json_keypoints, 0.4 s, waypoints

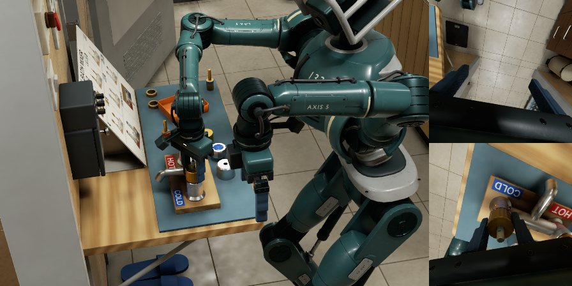R 425 15 103, 0 0 -100, 56 -83 0, 40. L 371 467 395, 0 0 -100, 0 100 0, 110. Base. Camera 601 1456 1263, -13 -80 -59, -98 19 -4
{"right": {"points": [425.0, 15.4, 222.6, 408.2, 40.2, 102.5, 442.1, -9.8, 102.7]}, "left": {"points": [371.4, 466.6, 515.2, 371.4, 531.6, 395.2, 371.4, 401.6, 395.2]}, "base": [0.0, 0.0, 0.000]}

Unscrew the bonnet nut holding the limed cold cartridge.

{"right": {"points": [424.9, 15.4, 222.5, 393.6, 34.0, 102.4, 456.7, -3.5, 102.6]}, "left": {"points": [371.4, 466.5, 515.3, 371.4, 531.5, 395.3, 371.4, 401.5, 395.3]}, "base": [-0.1, -0.1, 0.000]}
